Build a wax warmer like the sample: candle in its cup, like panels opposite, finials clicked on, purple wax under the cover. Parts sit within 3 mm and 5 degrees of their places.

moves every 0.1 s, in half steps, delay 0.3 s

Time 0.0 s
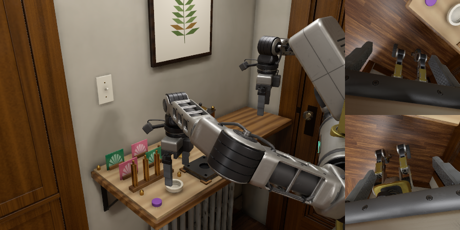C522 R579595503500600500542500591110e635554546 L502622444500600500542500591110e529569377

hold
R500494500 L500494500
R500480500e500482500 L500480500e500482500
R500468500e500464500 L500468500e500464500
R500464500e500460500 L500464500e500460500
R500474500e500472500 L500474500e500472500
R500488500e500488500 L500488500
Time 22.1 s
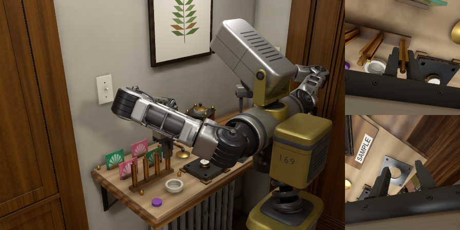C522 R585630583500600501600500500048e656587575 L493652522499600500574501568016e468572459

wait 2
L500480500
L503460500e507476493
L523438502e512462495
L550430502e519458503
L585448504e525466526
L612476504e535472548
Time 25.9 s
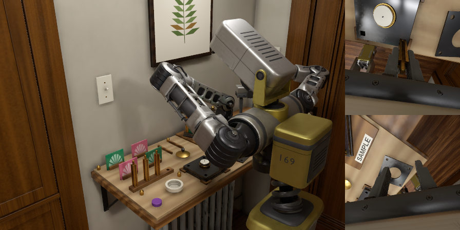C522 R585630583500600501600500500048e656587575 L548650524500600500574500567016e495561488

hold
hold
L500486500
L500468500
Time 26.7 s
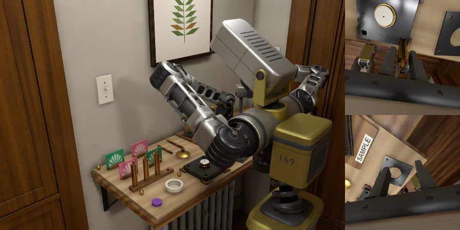C522 R585630583500600501600500500048e656587575 L548647524500600501574500567026e494560487

L411484485
L389496480e434508427
L378500476499498501500e438512420
L376500477e443518416
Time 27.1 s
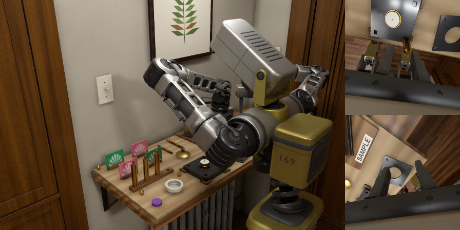C522 R585630583500600501600500500048e656587575 L542635523500600501574499567033e489556479

L376500477e451522418
L374500478e458524421
L379500479e467524429
L386500480e474524439
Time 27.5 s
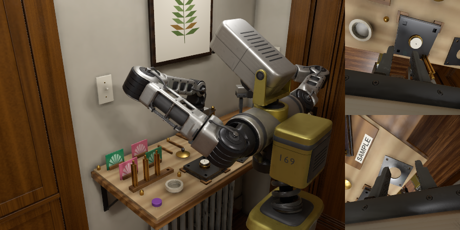C522 R585630583500600501600500500048e656587575 L517634518500600501574500568033e475559462

L411504485e484520458
L443510489e490514475
L471508496
hold
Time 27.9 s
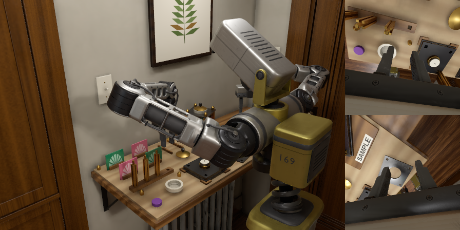C522 R585630583500600501600500500048e656587575 L494634514500600501574500568033e468565447

hold
hold
hold
L501516501
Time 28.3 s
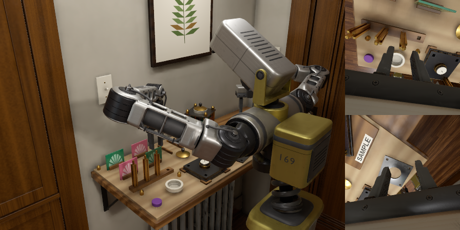C522 R585630583500600501600500500048e656587575 L483635512499600500574500568033e466567443

L501534501
L499550501
L500556503
L500554503
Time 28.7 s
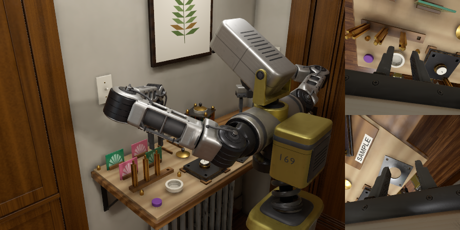C522 R585630583500600501600500500048e656587575 L483636512499600500574500568033e466567444

L500546500501500499490
L500530500
L500516500
L500506500
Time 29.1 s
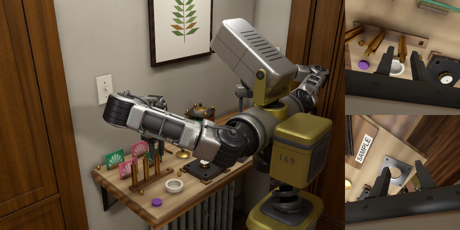C522 R585630583500600501600500500048e656587575 L483646513499600500574500568033e465572446

hold
hold
L500500500500500500488
hold
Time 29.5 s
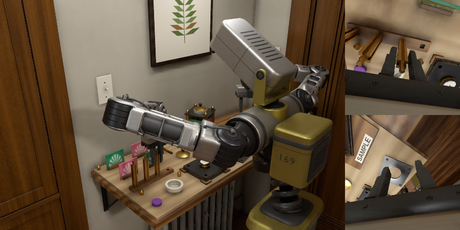C522 R585630583500600501600500500048e656587575 L483652513500600501574499568023e464574447

hold
hold
L500500500500500500494
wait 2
L500480500e506484500
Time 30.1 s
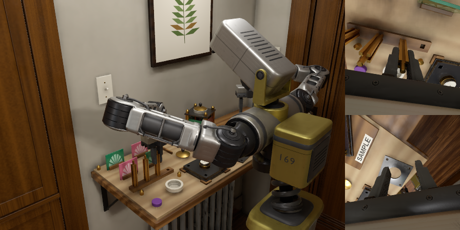C522 R585630583500600501600500500048e656587575 L483652513500600501573500568016e464574447

L504460504
L525458514
L550468529
L582482550
L607494564499500499500e538484599
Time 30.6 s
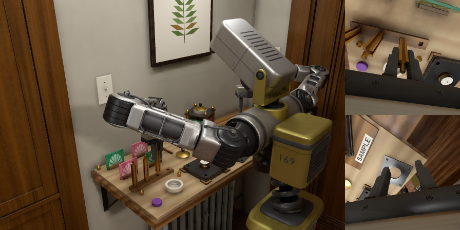C522 R585630583500600501600500500048e656587575 L484647513500600501573500568016e465572446

L618500572e551486611
L620500573500500500500
L618500569
L611500565
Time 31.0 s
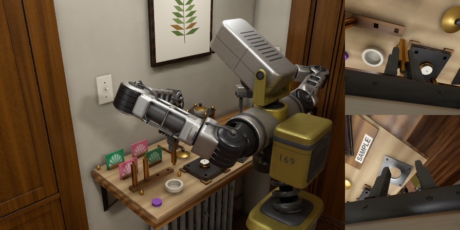C522 R585630583500600501600500500048e656587575 L502644524500600500573500568016e470568460

L583504548
L551508530
L522506514
L507502507
